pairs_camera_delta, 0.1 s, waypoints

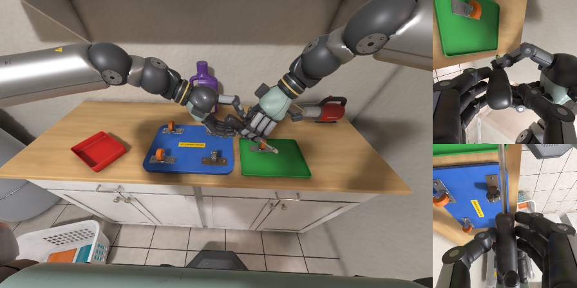R 89 -46 441, -54 56 63, -4 73 -68, 21, tips 0 -18 145, 23 22 145, 0 20 146, -23 22 146. L 56 -64 416, 85 38 37, 53 -56 -63, 42, tips 0 28 145, 23 -27 146, 0 -33 147, -23 -27 147. Base. Camera 541, 0 -68 -74

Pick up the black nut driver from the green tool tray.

R: position x=+0 y=+0 z=+0 rotation rx=+0.0 ry=+0.1 rz=-0.1 grip=-15 thumb thumb_x=+0 thumb_y=+20 thumb_z=-9 index index_x=+0 index_y=-5 index_z=-1 middle middle_x=+0 middle_y=-16 middle_z=-6 ring ring_x=+0 ring_y=-12 ring_z=-3 | L: position x=-4 y=-4 z=+1 grip=-5 thumb thumb_x=+0 thumb_y=-3 thumb_z=+0 index index_x=+0 index_y=+2 index_z=+0 middle middle_x=+0 middle_y=+3 middle_z=+0 ring ring_x=+0 ring_y=+3 ring_z=+0 | base forward=+0 left=+0 turn_left=+0.0
